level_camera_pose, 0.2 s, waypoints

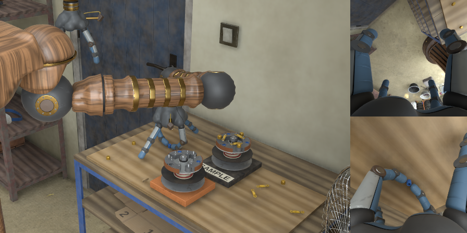R 1 883 1581, 0 100 0, -71 0 71, 21, tips 0 -20 163, 146 0 158, 0 20 163, -147 0 157. L -387 587 1788, 0 100 0, 87 0 -50, 195, tips 0 110 179, 110 0 179, 0 -110 179, -110 0 179. Camera 900, 1 43 90, 100 -2 0
R500721645500600500429500571021t500500500i500500500m500500500r500500500 L403647697500600500587500450195t500500500i500500500m500500500r500500500

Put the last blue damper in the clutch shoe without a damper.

R500721645500600500429500571017t500503500m500497500r500500499
